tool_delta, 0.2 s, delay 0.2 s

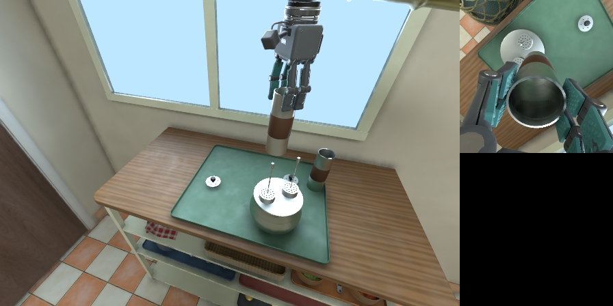R 131 186 446, -1 100 1, -28 -1 96, 56. Base. Camera 602, 0 62 78, 100 0 0

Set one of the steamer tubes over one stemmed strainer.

R453455487500500500490 B500500500
